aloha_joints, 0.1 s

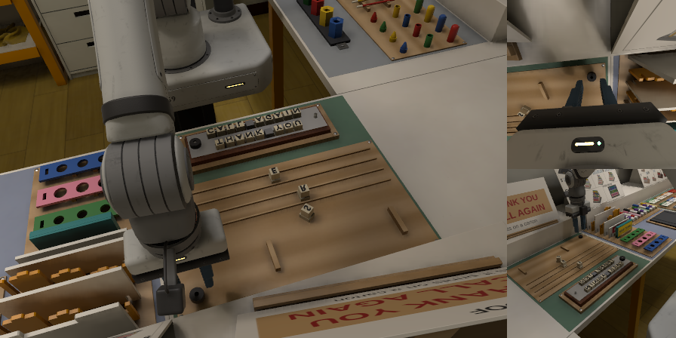R joints 6 40 86 0 54 -5, 665 -59 853, -1 0 -100, -1 -100 0, 32. Torso joints 415. Camera 922 -12 1349, -64 13 -75, 27 96 -6
[0.096, 0.705, 1.499, -0.003, 0.943, -0.084, 0.29, 0.415]

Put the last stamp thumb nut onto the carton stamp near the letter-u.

[0.096, 0.713, 1.498, -0.004, 0.935, -0.090, 0.29, 0.415]
